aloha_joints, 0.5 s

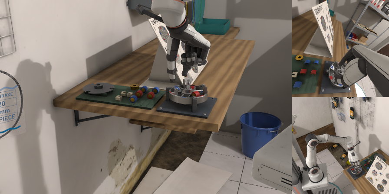R joints -18 8 116 -64 80 108, 548 9 117, 15 0 -99, 2 -100 1, 24, tips 21 35 177, 22 98 179, 9 62 103, -14 57 93, -30 55 85. Torso joints 491. Base. Camera -137 880 473, 65 -67 -37, -72 -69 -1
[-0.322, 0.132, 2.029, -1.124, 1.391, 1.891, 0.17, 0.021, 0.035, 0.177, 0.022, 0.098, 0.179, 0.009, 0.062, 0.103, -0.014, 0.057, 0.093, -0.030, 0.055, 0.085, 0.491, 0.000, 0.000, 0.000]

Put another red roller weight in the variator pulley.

[-0.279, 0.273, 2.020, -1.260, 0.835, 2.145, 0.17, 0.021, 0.035, 0.177, 0.022, 0.098, 0.178, 0.008, 0.062, 0.105, -0.014, 0.057, 0.093, -0.030, 0.055, 0.084, 0.491, 0.000, 0.000, 0.000]
